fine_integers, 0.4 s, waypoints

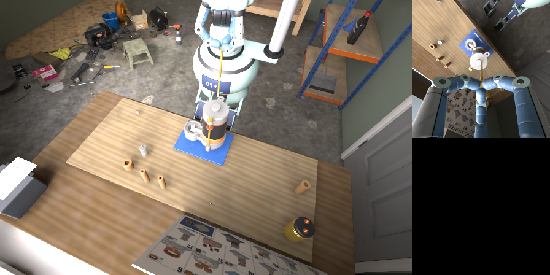R 368 97 1182, 1 0 -100, -30 95 0, 7, tips 0 -11 132, 10 6 132, -10 6 132. Base. Camera 782 206 1438, -54 -17 -82, -36 93 4
36840,9712,118239,-4805,30976,60,663,0,-1074,13184,1004,580,13178,-1009,576,13171,0,0,0

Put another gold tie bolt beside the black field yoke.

34366,10602,116634,-12115,28884,59,0,0,-474,12773,118,90,12543,-115,81,12472,0,-1,0
